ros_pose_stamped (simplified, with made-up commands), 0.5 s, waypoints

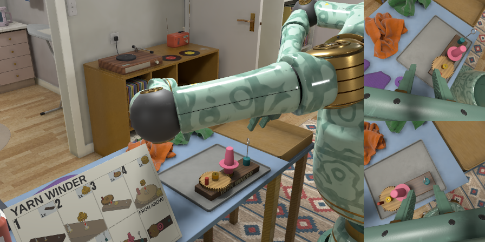R 390 -42 194, 43 -12 -89, -28 -96 -1, 37. L 499 195 210, 22 -52 -82, -92 -39 0, 34. Camera -172 878 712, 63 -65 -43, -72 -69 -1
right_pose: {position: {x: 0.3901, y: -0.0420, z: 0.1938}, orientation: {x: 0.963, y: -0.139, z: 0.229, w: 0.030}}
right_gripper: {position: 0.0370}
left_pose: {position: {x: 0.4991, y: 0.1949, z: 0.2104}, orientation: {x: 0.797, y: -0.526, z: 0.248, w: 0.162}}
left_gripper: {position: 0.0338}

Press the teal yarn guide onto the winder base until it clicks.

finished: true
